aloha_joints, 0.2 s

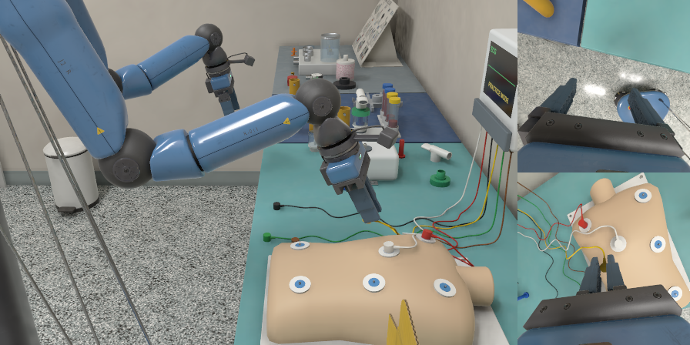R joints 7 15 94 -6 -85 -155, 610 -303 155, 40 -16 -90, -52 -85 -9, 16. L joints 24 9 100 6 -96 141, 504 376 124, 24 -1 -97, -27 -96 -6, 94. Torso joints 818. Base. Camera 226 -1056 633, 21 88 -43, 97 -25 -3
[0.413, 0.153, 1.754, 0.104, -1.683, 2.468, 1.00, 0.120, 0.268, 1.647, -0.107, -1.479, -2.702, 0.17, 0.818, 0.000, 0.000, 0.000]

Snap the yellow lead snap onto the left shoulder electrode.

[0.412, 0.153, 1.754, 0.104, -1.683, 2.468, 1.00, 0.218, 0.348, 1.538, -0.072, -1.472, -2.740, 0.00, 0.818, 0.000, 0.000, 0.000]
